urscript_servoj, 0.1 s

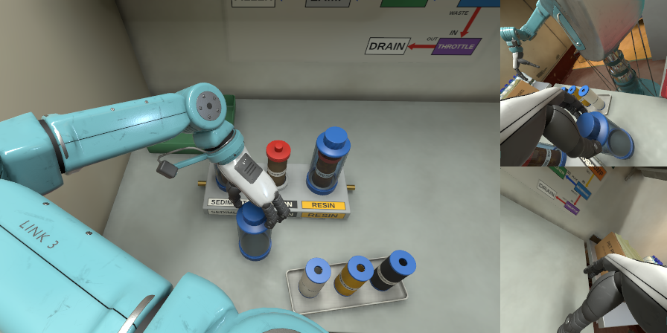R joints 96 37 -89 124 54 -89 87, 460 -105 258, 0 0 -100, 100 0 0, 96, tips 15 -12 123, 21 106 124, 4 106 125. L joints 69 100 -83 115 125 -65 -89, 280 393 172, 0 0 -100, -1 100 0, 54, tips 15 -12 124, 22 -81 126, 4 -81 125. Torso joints 348. Base. Camera 71 256 671, 48 32 -82, 53 -85 -2
servoj([1.6688, 0.6383, -1.5525, 2.1598, 0.9389, -1.5534, 1.5220]) # right
rq_move(0) # right
set_thumb([0.015, -0.012, 0.123]) # right
set_index([0.021, 0.106, 0.124]) # right
set_middle([0.004, 0.106, 0.125]) # right
servoj([1.2093, 1.7433, -1.4559, 2.0064, 2.1868, -1.1317, -1.5527]) # left
rq_move(111) # left
set_thumb([0.015, -0.012, 0.124]) # left
set_index([0.022, -0.081, 0.126]) # left
set_middle([0.004, -0.081, 0.125]) # left
set_torso([0.348])
set_base([0.000, 0.000, 0.0000])

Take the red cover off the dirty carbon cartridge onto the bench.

servoj([1.2185, 1.7536, -1.4357, 2.0156, 2.1923, -1.1538, -1.5370]) # left
rq_move(106) # left
set_index([0.021, -0.083, 0.126]) # left
set_middle([0.004, -0.082, 0.125]) # left
set_base([0.000, 0.000, 0.0002])
